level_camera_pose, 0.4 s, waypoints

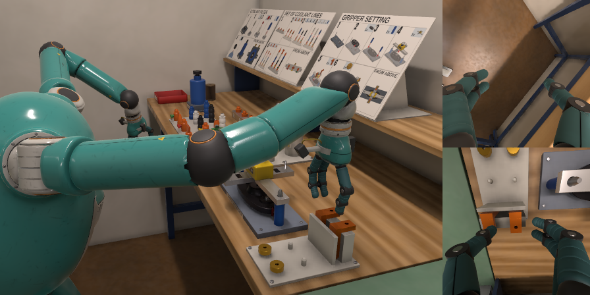R 224 400 754, 0 100 1, -30 -1 95, 59, tips 0 -42 146, 12 34 147, -12 34 147. L -324 561 1502, 8 94 34, 53 -33 78, 94, tips 0 56 146, 12 -54 147, -12 -55 147. Base. Camera 1417, 0 35 94, 100 1 0
R556600438500600501470499595059t500500500i500500500m500500500 L419640625508594534553467578094t500500500i500500500m500500500 B500500500

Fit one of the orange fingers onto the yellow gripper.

R556607438500600500470500595039t500513499i500490499m500490499 L419640625508594533554468578094m500499500 B501501500
